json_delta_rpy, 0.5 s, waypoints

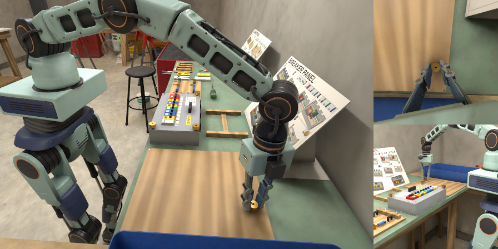R 673 -181 28, 0 1 -100, 90 43 1, 24. Base. Camera 580 -583 486, -17 83 -53, 98 21 1

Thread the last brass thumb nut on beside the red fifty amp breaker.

{"arm": {"position": {"x": -10.0, "y": 13.6, "z": 64.1}, "rotation": {"roll": -0.1, "pitch": -0.2, "yaw": 9.3}, "grip": 0.10}}
